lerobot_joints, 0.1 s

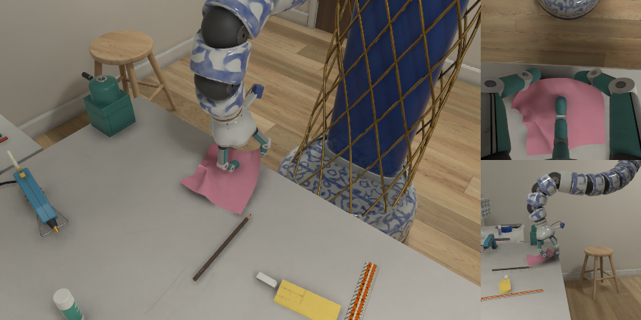R joints 21 9 -29 15 -49 -39 -58, 638 -24 30, -32 -2 -95, 43 89 -17, 47, tips 0 -39 145, 25 15 144, -22 13 143. Torso joints 664. Camera 1129 370 618, -56 -46 -69, -64 77 1
{"j1.pos": 21.2, "j2.pos": 9.3, "j3.pos": -28.6, "j4.pos": 14.9, "j5.pos": -48.7, "j6.pos": -39.3, "j7.pos": -58.2, "grip.pos": 33, "thumb_x.pos": 0.0, "thumb_y.pos": -38.7, "thumb_z.pos": 144.9, "index_x.pos": 25.2, "index_y.pos": 14.6, "index_z.pos": 143.6, "middle_x.pos": -22.5, "middle_y.pos": 13.1, "middle_z.pos": 142.8, "t1.pos": 663.9}

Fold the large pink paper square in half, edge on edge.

{"j1.pos": 21.4, "j2.pos": 9.3, "j3.pos": -28.6, "j4.pos": 14.8, "j5.pos": -48.5, "j6.pos": -39.3, "j7.pos": -58.1, "grip.pos": 71, "thumb_x.pos": 0.0, "thumb_y.pos": -58.9, "thumb_z.pos": 147.1, "index_x.pos": 51.4, "index_y.pos": 29.8, "index_z.pos": 146.5, "middle_x.pos": -50.9, "middle_y.pos": 29.2, "middle_z.pos": 146.7, "t1.pos": 663.9}
